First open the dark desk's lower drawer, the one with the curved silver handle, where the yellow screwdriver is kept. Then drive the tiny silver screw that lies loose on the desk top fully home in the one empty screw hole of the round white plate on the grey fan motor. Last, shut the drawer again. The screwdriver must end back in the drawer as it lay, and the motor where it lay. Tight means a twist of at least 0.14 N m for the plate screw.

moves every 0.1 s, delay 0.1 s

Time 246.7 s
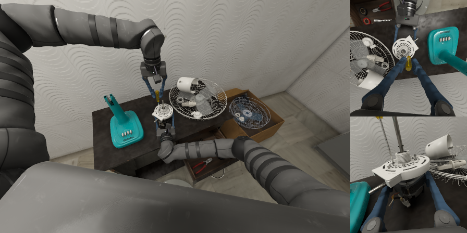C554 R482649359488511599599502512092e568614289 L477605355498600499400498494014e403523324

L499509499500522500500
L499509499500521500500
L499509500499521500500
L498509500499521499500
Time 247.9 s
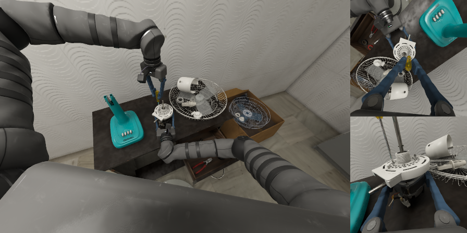C554 R482649359488511599599502512092e568614289 L477606355498600500413499549014e403522324

hold
L498502500
L498495500499499500500
L498494501499491500500
L500494500500479501500e501495499
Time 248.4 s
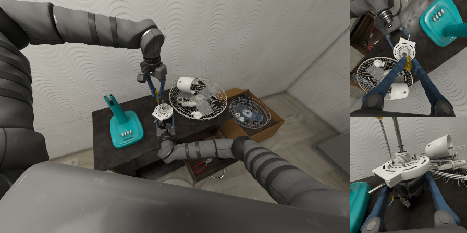C554 R482649359488511599599502512092e568614289 L477605355498600499413499549014e403522324

L501497500501459501500e501498500
L501499500501442501500e500501500
L500499500501430500500
L500499501501424500500
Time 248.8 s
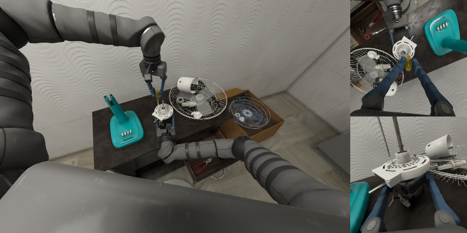C554 R482649359488511599599502512092e568614289 L477604355498600499401498515014e403521324

L500500500502422500500
L501501500502423501500
L501500501501429501500
L500500501501440500500
